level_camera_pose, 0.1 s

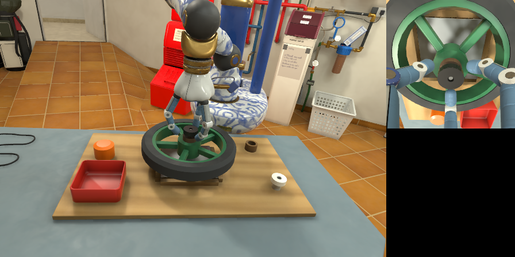R 21 306 536, 0 100 1, -39 1 -92, 50, tips 0 -33 146, 28 17 146, -29 17 146. Camera 1277, 4 49 87, 100 -9 0
R505576384500600501461501408050t500500500i500500500m500500500

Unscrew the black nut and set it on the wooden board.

R505576384500600500422500437049m500500501
